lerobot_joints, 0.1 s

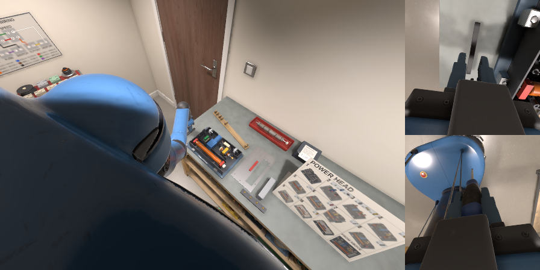R joints 4 -42 108 0 -66 1, 140 -219 797, 0 0 -100, -9 -100 0, 30. L joints 43 25 61 4 -82 -45, 466 558 883, 10 0 -100, -2 -100 0, 23. Torso joints 814. Base. Head 44 56. Camera 81 49 1728, 40 39 -83, 70 -72 0
{"right_j1.pos": 3.9, "right_j2.pos": -42.2, "right_j3.pos": 108.1, "right_j4.pos": 0.1, "right_j5.pos": -65.8, "right_j6.pos": 1.1, "right_grip.pos": 32, "left_j1.pos": 43.3, "left_j2.pos": 24.8, "left_j3.pos": 61.2, "left_j4.pos": 4.0, "left_j5.pos": -82.0, "left_j6.pos": -44.7, "left_grip.pos": 24, "t1.pos": 813.5, "forward.pos": 0.0, "left.pos": 0.0, "turn_left.pos": 0.0, "pan.pos": 44.1, "tilt.pos": 55.9}

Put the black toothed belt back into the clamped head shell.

{"right_j1.pos": 3.9, "right_j2.pos": -42.2, "right_j3.pos": 108.1, "right_j4.pos": 0.1, "right_j5.pos": -65.8, "right_j6.pos": 1.0, "right_grip.pos": 0, "left_j1.pos": 43.3, "left_j2.pos": 24.7, "left_j3.pos": 61.3, "left_j4.pos": 4.0, "left_j5.pos": -82.0, "left_j6.pos": -44.7, "left_grip.pos": 24, "t1.pos": 813.5, "forward.pos": 0.0, "left.pos": 0.0, "turn_left.pos": 0.0, "pan.pos": 44.1, "tilt.pos": 55.8}
